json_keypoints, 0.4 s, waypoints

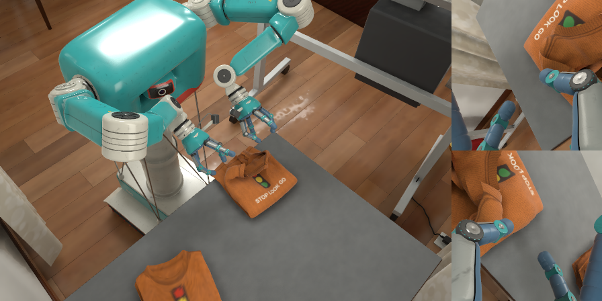R 414 -94 883, 82 5 -58, 10 -99 7, 40, tips 0 -27 123, 95 0 110, 0 27 123, -96 0 108. L 457 81 886, 83 -12 -54, -23 -97 -12, 40, tips 0 27 123, 96 0 108, 0 -27 123, -92 0 112. Base. Camera 836 -577 1841, -37 46 -81, 78 63 0
{"right": {"points": [316.5, -99.5, 952.1, 411.3, -64.1, 880.9, 417.5, -124.1, 885.0], "thumb": [0.0, -27.0, 123.2], "index": [95.1, 0.0, 109.5], "middle": [0.0, 26.9, 123.5], "ring": [-96.2, 0.0, 108.4]}, "left": {"points": [357.3, 96.2, 951.5, 450.2, 52.1, 882.7, 463.7, 110.3, 890.1], "thumb": [0.0, 26.5, 123.2], "index": [96.2, 0.0, 108.3], "middle": [0.0, -27.1, 123.5], "ring": [-92.0, 0.0, 112.2]}, "base": [0.0, 0.0, 0.000]}

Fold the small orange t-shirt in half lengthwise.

{"right": {"points": [311.5, -96.9, 965.6, 397.6, -65.0, 882.6, 402.2, -125.1, 886.2], "thumb": [0.0, -26.8, 123.2], "index": [96.6, 0.0, 108.0], "middle": [0.0, 26.8, 123.5], "ring": [-96.0, 0.0, 108.6]}, "left": {"points": [350.2, 104.6, 960.9, 436.4, 58.8, 885.1, 451.5, 116.5, 891.1], "thumb": [0.0, 27.1, 123.5], "index": [96.5, 0.0, 108.1], "middle": [0.0, -27.0, 123.5], "ring": [-95.9, 0.0, 108.2]}, "base": [0.2, 0.0, 0.000]}
